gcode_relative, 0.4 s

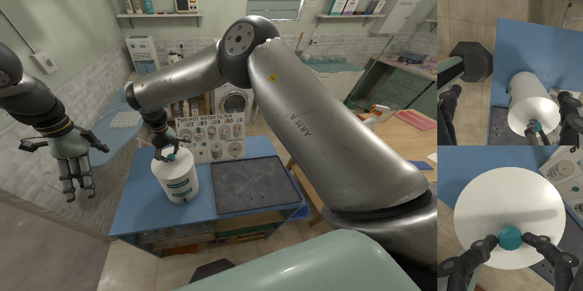R 575 69 1141, 1 -1 -100, 66 -75 1, 33, tips 0 -26 145, 23 103 129, 0 25 147, -23 102 129. L 486 265 1252, 0 0 -100, 100 -6 0, 126, tips 0 75 145, 23 -103 129, 0 -74 147, -23 -103 129. Base. Head -16 46. Camera 134 -20 1619, 67 -19 -72, -27 -96 0

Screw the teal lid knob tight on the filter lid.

T1 G91 G1 X-0.6 Y-0.1 Z-1.9 A0.4 B0.0 C-16.4 S14.4
T1 M100 (thumb) 0.0 18.6 -9.8
T1 M100 (index) 0.0 -6.1 5.1
T1 M100 (middle) 0.0 -32.4 -20.2
T1 M100 (ring) 0.0 -4.3 3.8
